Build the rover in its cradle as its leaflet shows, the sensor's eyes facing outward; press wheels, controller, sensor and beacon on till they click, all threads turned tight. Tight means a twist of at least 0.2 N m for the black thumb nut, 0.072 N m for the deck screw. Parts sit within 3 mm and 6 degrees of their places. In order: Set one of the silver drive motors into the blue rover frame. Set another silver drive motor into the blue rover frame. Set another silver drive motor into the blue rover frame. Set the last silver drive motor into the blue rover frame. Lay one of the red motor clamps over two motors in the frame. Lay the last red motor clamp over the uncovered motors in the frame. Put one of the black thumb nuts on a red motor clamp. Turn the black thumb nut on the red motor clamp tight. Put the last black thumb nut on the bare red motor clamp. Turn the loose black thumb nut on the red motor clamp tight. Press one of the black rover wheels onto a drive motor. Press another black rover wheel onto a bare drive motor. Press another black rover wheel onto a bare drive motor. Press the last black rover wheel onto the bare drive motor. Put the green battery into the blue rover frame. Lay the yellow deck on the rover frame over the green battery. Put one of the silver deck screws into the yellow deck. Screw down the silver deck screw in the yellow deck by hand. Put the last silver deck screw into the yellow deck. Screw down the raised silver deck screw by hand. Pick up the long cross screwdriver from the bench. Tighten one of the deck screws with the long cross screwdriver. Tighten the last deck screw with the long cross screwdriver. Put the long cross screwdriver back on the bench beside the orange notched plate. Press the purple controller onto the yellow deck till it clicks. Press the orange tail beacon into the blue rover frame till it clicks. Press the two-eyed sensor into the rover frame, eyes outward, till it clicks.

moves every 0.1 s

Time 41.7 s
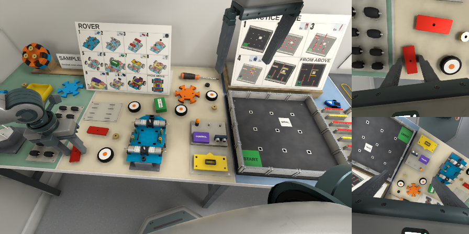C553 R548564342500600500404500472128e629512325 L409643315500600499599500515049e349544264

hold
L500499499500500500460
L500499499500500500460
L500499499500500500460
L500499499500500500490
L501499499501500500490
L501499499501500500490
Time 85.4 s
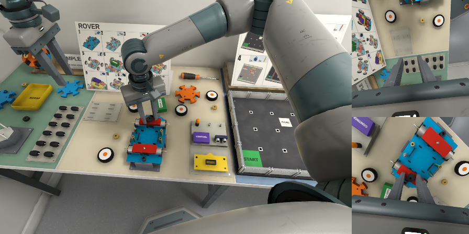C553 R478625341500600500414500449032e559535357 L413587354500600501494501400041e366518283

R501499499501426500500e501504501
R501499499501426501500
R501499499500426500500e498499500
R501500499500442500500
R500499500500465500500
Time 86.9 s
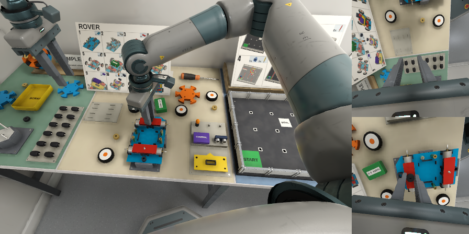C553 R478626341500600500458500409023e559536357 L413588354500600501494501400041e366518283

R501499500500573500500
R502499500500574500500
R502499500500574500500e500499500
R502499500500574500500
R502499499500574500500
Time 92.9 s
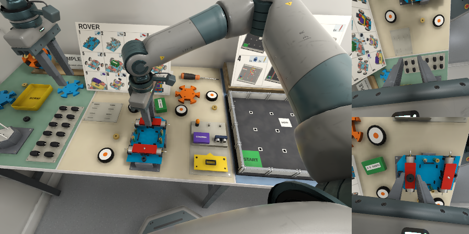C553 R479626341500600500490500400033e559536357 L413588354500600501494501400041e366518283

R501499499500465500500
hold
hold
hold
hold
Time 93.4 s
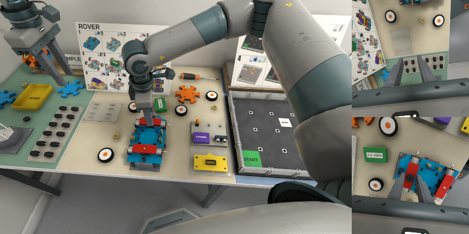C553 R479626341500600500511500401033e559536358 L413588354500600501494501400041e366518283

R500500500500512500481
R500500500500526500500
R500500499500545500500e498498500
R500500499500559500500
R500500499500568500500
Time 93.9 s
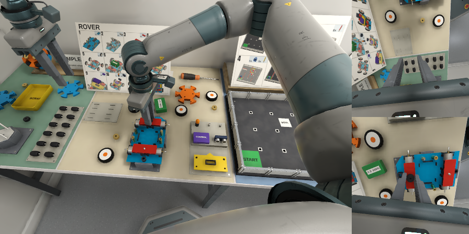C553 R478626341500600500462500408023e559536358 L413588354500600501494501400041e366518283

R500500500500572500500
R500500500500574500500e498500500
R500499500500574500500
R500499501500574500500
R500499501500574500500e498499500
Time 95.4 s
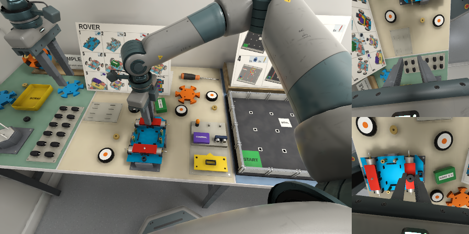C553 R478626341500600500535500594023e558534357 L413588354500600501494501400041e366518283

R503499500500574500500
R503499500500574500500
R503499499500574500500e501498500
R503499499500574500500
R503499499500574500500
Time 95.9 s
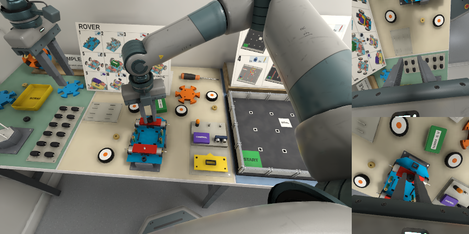C553 R479626341500600500599500517023e558532357 L413588354500600501494501400041e366518283

R502499499500574500500e498495499
R502499498500574500500
R502499498500574500500
R501499498500574500500
R501499498500558500500
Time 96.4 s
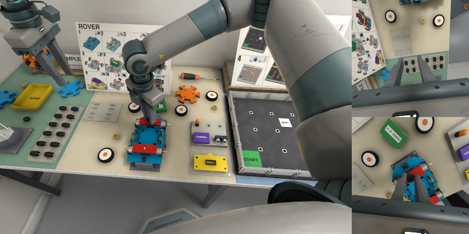C553 R479626341500600500566500425023e558530357 L413588354500600500494500400041e366518283

R501499498500536500500
hold
hold
hold
hold
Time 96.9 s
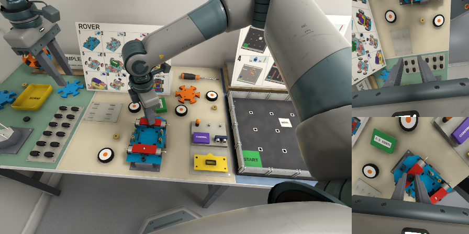C553 R479626341500600500549500413022e557530357 L413588354500600501494501400041e366518283

R501499499500501500510
hold
hold
hold
R501499500500497500500
R501499499500488500500
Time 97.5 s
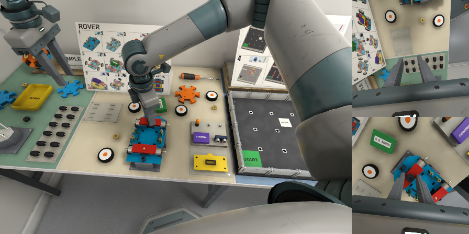C553 R479626341500600500548500413032e557530357 L413588354500600501494501400041e366518283

R501499499500475500500
R500500500500459500500e497501500
R500500500500447500500
R500500500500439500500
R501499499500436500500
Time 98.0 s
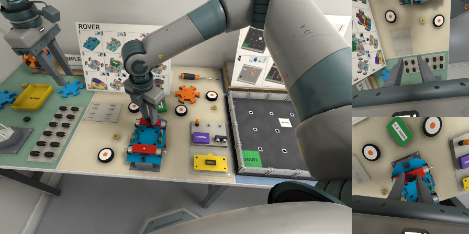C553 R478626341500600500587500451032e557531357 L413588354500600501494501400041e366518283

R501499499500435500500
R501499499500435500500e501505501
R501499499500435500500
R501499500500441500500
R501499500500459500500
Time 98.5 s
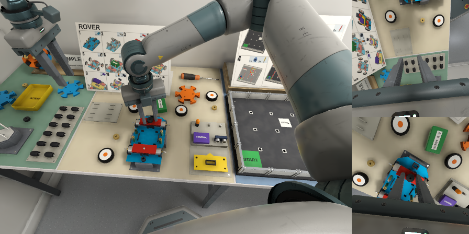C553 R479627341501600500592499538032e557533357 L413588354500600501494501400041e366518283

R501499500500478501500
hold
hold
hold
R500499499500509500482e498499500
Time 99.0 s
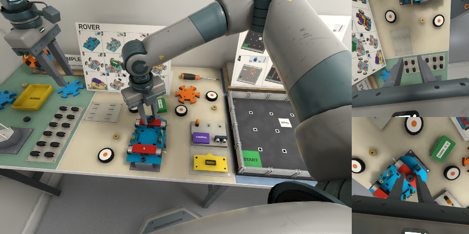C553 R479627341500600500583500555032e558533357 L413588354500600501494501400041e366518283

R501499499500520500500
R501499499500535500500
R502499499500546500500e497497499
R501499499500554500500
R501499499500554500500
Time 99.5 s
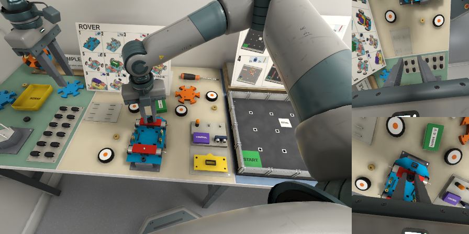C553 R479627341500600500599500513022e558532357 L413588354500600501494500400041e366518283

R501499499501541500500
hold
hold
R501499499500504500500
hold
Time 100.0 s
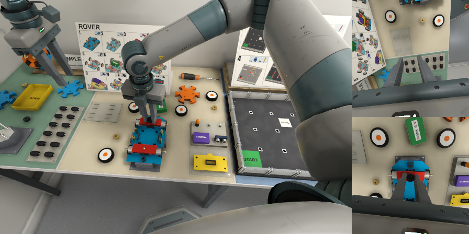C553 R479626341500600501598500478023e557531357 L413588354500600501494501400041e366518283

hold
R501499499500501500510
R501499499500501500509
hold
hold
R501498500 L498500498500497500500
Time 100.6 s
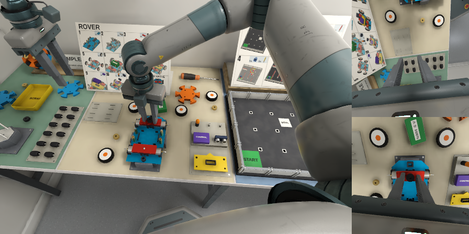C553 R479626341500600500597500477032e557531357 L413588354500600501494501400041e366518283

R501496500 L492503495500491500500
R501492500 L480508489500478500500
R501486499 L466513482500463500500
R504481499 L452518476500450500500
R509477501 L443522472500440500500e471509461
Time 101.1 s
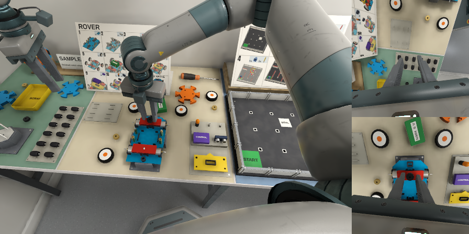C553 R479623341500600500597500477032e558529356 L404592350500600500528500404041e360520276

R521473505 L438525469500435500500
R535471509 L436526469500432500500
R550469513 L435526468500431500500
R559468516e563483488 L436525468500431500500e476515456
R564468517e567484484 L435525468500431500500e479515457
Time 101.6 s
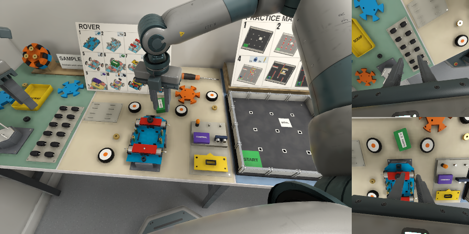C553 R493612345500600501597500477032e575523354 L378603337500600500594500466041e349525257

R566468517 L435525468500431500500e482515459
R567468518 L437525469500432501500e485516463
R567468518 L440524471500436501500e488514467
R567467518 L450520475500445501500
R567467518 L462515481500459501500
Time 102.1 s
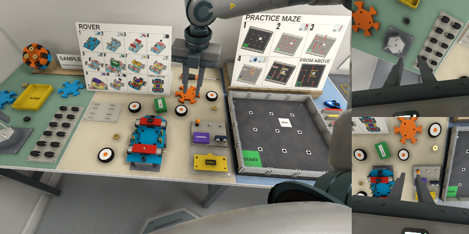C553 R519598353499600501597501477032e604518345 L352613325500600500584499555041e343531241

R565468517 L476509488500474501500
R562470517 L488504493
R553475514
R540481510e526500481 L500499498500498500500
R526488506 L500499499
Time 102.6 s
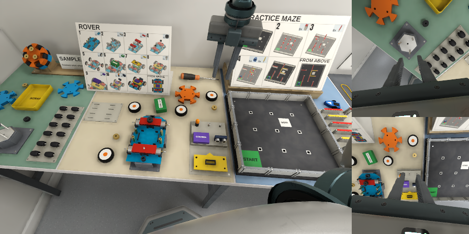C553 R542587360499600500597501477032e623519333 L346615322500600500569500572041e341533238

hold
hold
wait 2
R501499499
hold
L502499499
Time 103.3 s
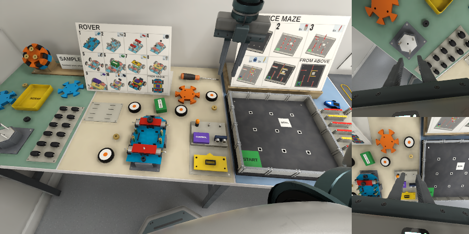C553 R546586361500600500597500477032e626519332 L346616322500600500568500573041e341533238

hold
hold
hold
hold
B498507493
B495519482
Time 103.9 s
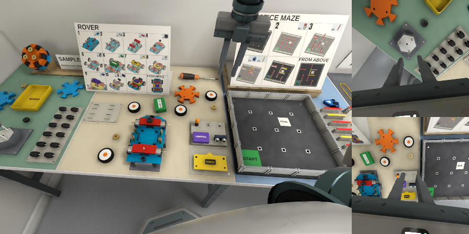C553 R545586361500600500597500477032e625519332 L346615322500600500568500573041e341533236

L500499499 B493534469
B491545459
B489554451
B488559446
B488561444
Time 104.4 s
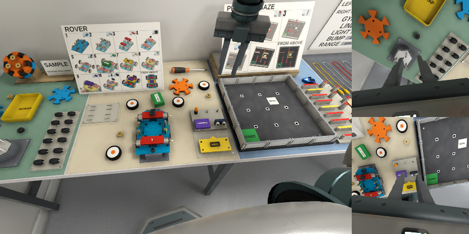C553 R545586361500600500597500477032e626519336 L346616323500600500568500573041e344533237

B488559445
B489553450
B491545457
B493534467
B495522479
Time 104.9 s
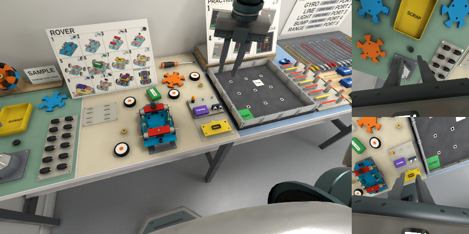C553 R546586361500600501597500477032e627519334 L347616323500600500568499573041e343533239

hold
hold
hold
L501498499
hold
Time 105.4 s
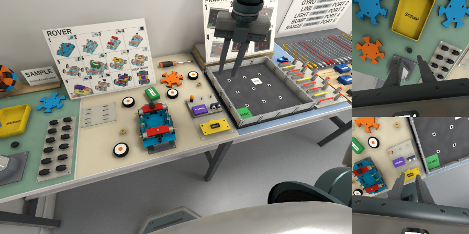C553 R545586361500600500597500477032e625519331 L346615322500600500569500573041e341533238

hold
hold
hold
hold
L501505499
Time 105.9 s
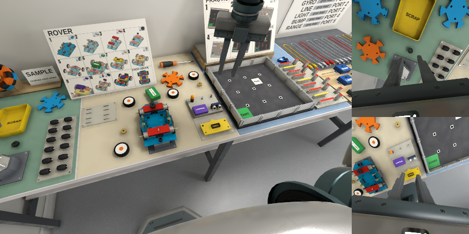C553 R545586361500600500597500477032e625519331 L346616322500600500569500573041e341533238

L501514499
L500530500
L500543501
L500551501
L501552501500501500500
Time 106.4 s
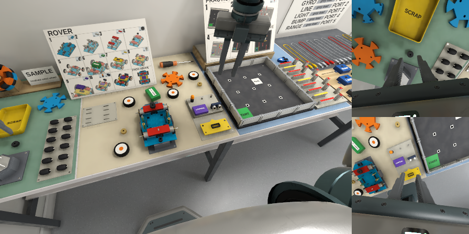C553 R545586361500600500597500477032e626519331 L346630323500600500569500573041e341538241

L501545500e502516513
L501536499e502512511
L500525499e502506508
L501516499e502504508
L501508500e501504504
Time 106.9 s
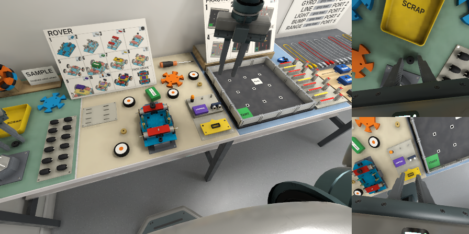C553 R546586361500600500597500477032e626519331 L346643323500600500569500572041e342542244

L501502500e501502504
Le501501504
hold
hold
L501499499500500500460
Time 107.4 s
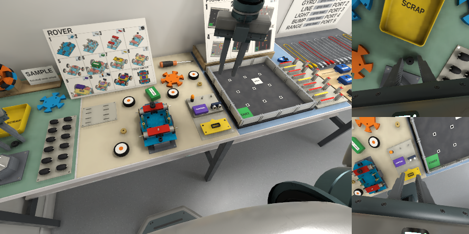C553 R545586361500600500597500477032e626519331 L346643323500600500569500572040e342542245

hold
hold
L500499499
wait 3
L501496499
L501493499
L501486499
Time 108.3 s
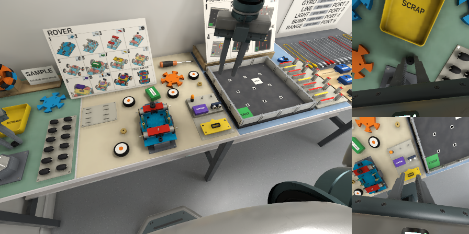C553 R546586361500600500597500477032e626519331 L346643323500600500569500572022e342542244

L502479500
L510473500500499501500
L521469501500497501500
L539470501500495500500
L554474502500493500500
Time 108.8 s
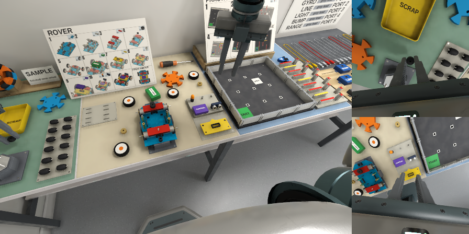C553 R546586361500600500597500477032e626519331 L352633323499600500567500574022e342538243

L566481503500492500500
L573487503500491500500e509487526
L575490503500491499500
L577492503500491499500
L577494502499491499500
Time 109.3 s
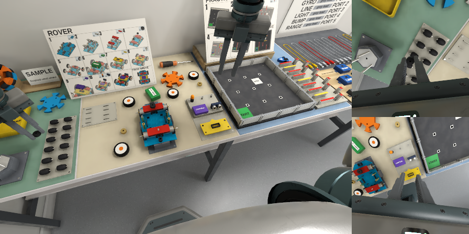C553 R545586361500600500597500477032e625519331 L380627325499600501558500582022e345534252

L577494502499490499500e520492545
L577494502500490499500e524489547
L577494502500490499500
L577494502500491499500
L577494503500491499500
